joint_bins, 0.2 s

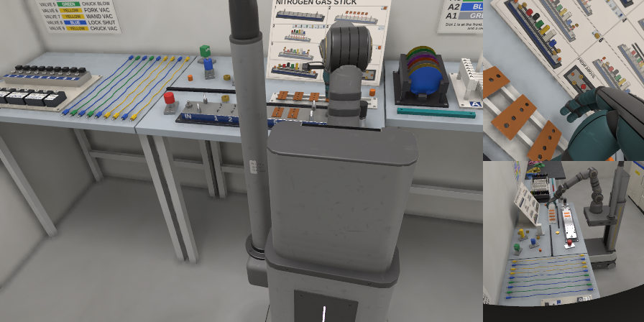R joints -4 10 5 108 -15 25 20, 536 67 901, 2 0 -100, 100 -1 2, 66, tips 13 0 104, 18 79 105, 3 79 106. Torso joints 428. Base. Camera -615 -11 1509, 74 27 -62, 27 -96 -9

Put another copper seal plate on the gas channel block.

129 129 128 127 129 127 126 212 128 128 128 128 128 128 128 128 128 128 128 128 128
